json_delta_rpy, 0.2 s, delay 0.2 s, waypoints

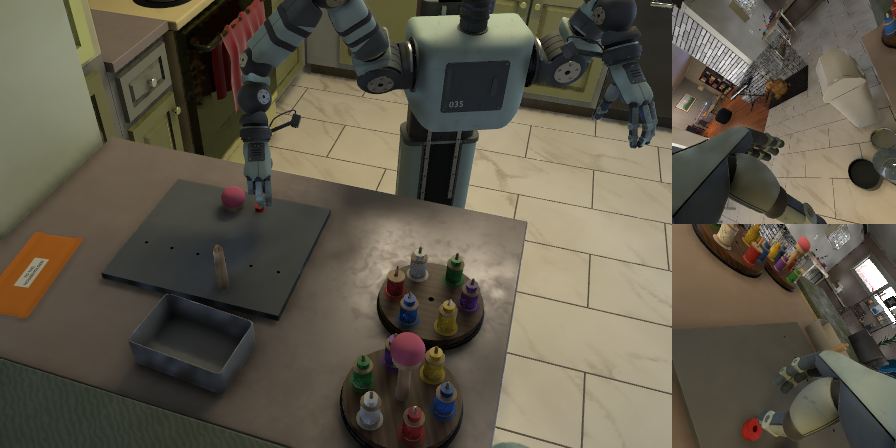R 319 -482 70, 0 0 -100, 100 -4 0, 31, tips 12 18 105, 20 61 105, 5 62 106, -8 34 55. L 446 167 280, 0 0 -100, -96 -29 0, 81, tips 13 10 103, 18 -89 104, 3 -89 105, -11 -90 102. Base. Camera 1383 -436 910, -75 7 -66, 9 100 0

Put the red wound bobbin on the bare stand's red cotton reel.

{"right": {"position": {"x": -19.3, "y": -16.5, "z": -15.5}, "rotation": {"roll": 0.1, "pitch": 0.0, "yaw": -0.5}, "thumb": {"thumb_x": 0.1, "thumb_y": -0.2, "thumb_z": 0.0}, "index": {"index_x": 0.0, "index_y": -0.1, "index_z": 0.0}, "middle": {"middle_x": 0.0, "middle_y": 0.1, "middle_z": 0.0}, "ring": {"ring_x": 0.0, "ring_y": 0.0, "ring_z": 0.1}}, "left": {"position": {"x": -0.4, "y": 0.4, "z": 0.1}, "rotation": {"roll": 0.1, "pitch": -0.1, "yaw": -0.3}}, "base": {"forward": -0.2, "left": 0.2, "turn_left": 0.0}}
